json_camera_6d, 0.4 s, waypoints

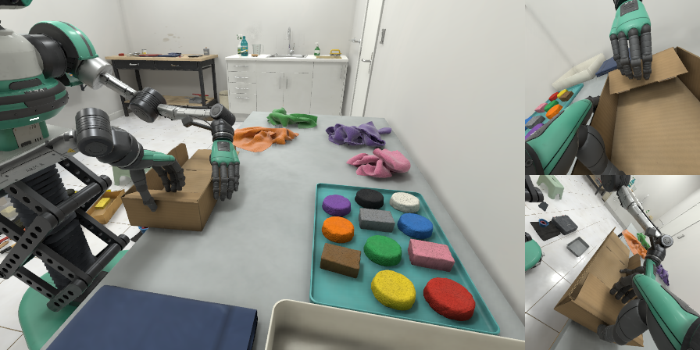R -233 48 623, 18 87 47, 19 -50 85, 58, tips 17 11 125, 21 85 125, 4 83 125, -12 81 121, -26 80 110. L -131 39 751, -13 96 25, -26 -28 93, 96, tips 16 26 115, 21 -120 115, 4 -120 117, -12 -121 113, -28 -116 93. Base. Camera 1228, 0 -88 -47
{"right": {"position": [-0.233, 0.048, 0.623], "rotation": [-0.965, 0.069, 0.253, 0.187, -0.497, 0.848], "gripper": 0.058, "thumb": [0.017, 0.011, 0.125], "index": [0.021, 0.085, 0.125], "middle": [0.004, 0.083, 0.125], "ring": [-0.012, 0.081, 0.121], "little": [-0.026, 0.080, 0.110]}, "left": {"position": [-0.131, 0.039, 0.751], "rotation": [-0.956, -0.059, -0.287, -0.261, -0.276, 0.925], "gripper": 0.096, "thumb": [0.016, 0.026, 0.115], "index": [0.021, -0.120, 0.115], "middle": [0.004, -0.120, 0.117], "ring": [-0.012, -0.121, 0.113], "little": [-0.028, -0.116, 0.093]}, "base": [0.000, 0.000, 0.000]}

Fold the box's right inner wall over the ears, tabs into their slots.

{"right": {"position": [-0.216, 0.075, 0.625], "rotation": [-0.972, 0.053, 0.227, 0.204, -0.284, 0.937], "gripper": 0.055, "thumb": [0.015, 0.011, 0.125], "index": [0.021, 0.083, 0.125], "middle": [0.004, 0.081, 0.125], "ring": [-0.012, 0.076, 0.121], "little": [-0.027, 0.079, 0.109]}, "left": {"position": [-0.135, 0.049, 0.755], "rotation": [-0.964, -0.065, -0.259, -0.237, -0.245, 0.940], "gripper": 0.096, "thumb": [0.010, 0.020, 0.118], "index": [0.024, -0.119, 0.116], "middle": [0.004, -0.120, 0.117], "ring": [-0.012, -0.121, 0.113], "little": [-0.028, -0.118, 0.093]}, "base": [0.000, 0.000, 0.000]}
